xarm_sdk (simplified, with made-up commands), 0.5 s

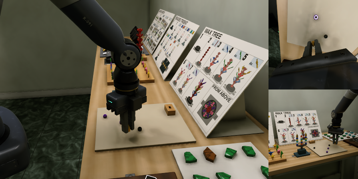R 421 -183 46, 0 0 -100, 100 4 0, 13. Base. Camera 102 -608 420, 57 70 -43, 77 -63 -1
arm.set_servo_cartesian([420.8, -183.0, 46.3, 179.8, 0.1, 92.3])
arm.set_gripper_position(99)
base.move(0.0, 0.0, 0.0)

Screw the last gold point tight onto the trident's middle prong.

arm.set_servo_cartesian([458.2, -121.8, 89.9, 179.7, 0.0, 113.2])
arm.set_gripper_position(0)
base.move(0.2, 0.0, 0.0)
